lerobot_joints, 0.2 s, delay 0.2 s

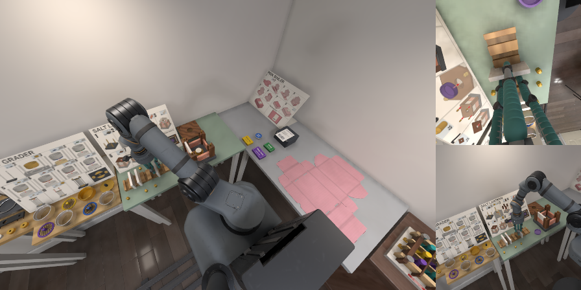R joints -34 10 53 100 -8 30 77, 547 246 48, 1 0 -100, -87 -49 -1, 33. Torso joints 875. Base. Camera 3 131 839, 50 -31 -81, -52 -85 0
{"j1.pos": -34.1, "j2.pos": 10.3, "j3.pos": 53.3, "j4.pos": 100.1, "j5.pos": -7.7, "j6.pos": 30.1, "j7.pos": 76.9, "grip.pos": 26, "t1.pos": 874.7, "forward.pos": 0.0, "left.pos": 0.0, "turn_left.pos": 0.0}

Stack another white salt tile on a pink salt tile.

{"j1.pos": -34.1, "j2.pos": 10.3, "j3.pos": 53.3, "j4.pos": 100.1, "j5.pos": -7.7, "j6.pos": 30.2, "j7.pos": 76.9, "grip.pos": 8, "t1.pos": 874.7, "forward.pos": 0.0, "left.pos": 0.0, "turn_left.pos": 0.0}
